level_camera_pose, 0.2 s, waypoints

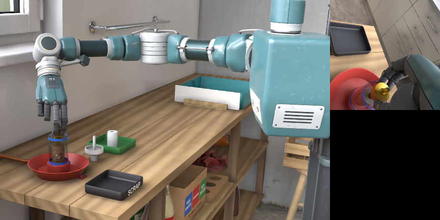R -271 375 1235, -2 100 1, 36 1 -93, 25, tips 15 27 124, 24 68 125, 5 65 125, -10 42 56, -22 42 51. Base. Camera 502, 1 25 97, 100 -4 0
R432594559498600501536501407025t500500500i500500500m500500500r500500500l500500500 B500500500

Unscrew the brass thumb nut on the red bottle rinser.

R433594558499600501559501420010t502516495i499493498m501493497
